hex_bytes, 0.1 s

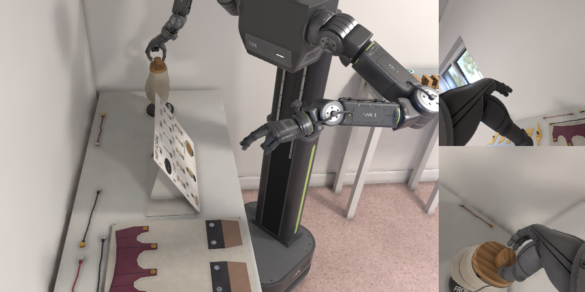R -246 848 1748, 1 100 -1, -100 1 4, 41, tips 13 12 105, 20 66 105, 5 66 105, -8 34 55, -18 33 50. L 119 661 865, -60 79 -11, 67 57 47, 81, tips 13 10 103, 20 -89 104, 5 -89 105, -8 -33 56, -18 -33 50. Base. Camera 1124, 2 60 80, 100 -4 0

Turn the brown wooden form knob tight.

7F68027F78027FE7557C8800800800800800800800800800800800800800800800800800800800800800000800800800800800800800800800800800800800800800800800800
